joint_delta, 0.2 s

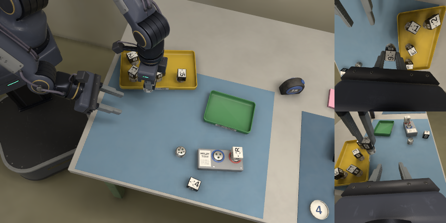R joints -67 71 -20 93 -20 -24 22, 409 331 94, 41 73 -54, 87 -49 0, 48. L joints 31 20 0 99 -21 52 32, 396 445 122, 0 -1 -100, -78 63 -1, 29. Torso joints 514. Camera 808 243 865, -36 24 -90, 46 89 6

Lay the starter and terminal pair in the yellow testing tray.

R502495503500496506500500 L573469497529508481348471
